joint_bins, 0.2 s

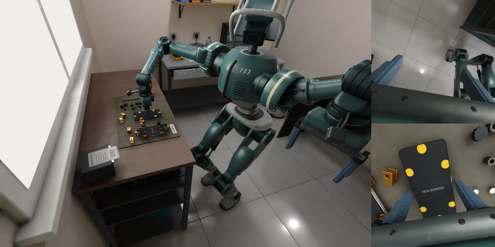R joints 103 60 -120 104 -88 70 56, 440 -312 34, 0 0 -100, -23 -97 0, 83. L joints 21 123 -7 104 124 -97 8, 305 464 318, 0 0 -100, 0 -100 0, 110. Torso joints 321. Base. Camera 736 529 649, -44 -64 -62, -84 54 4

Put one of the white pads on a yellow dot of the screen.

138 136 121 133 130 130 123 192 128 128 129 128 128 128 128 255 128 128 128 128
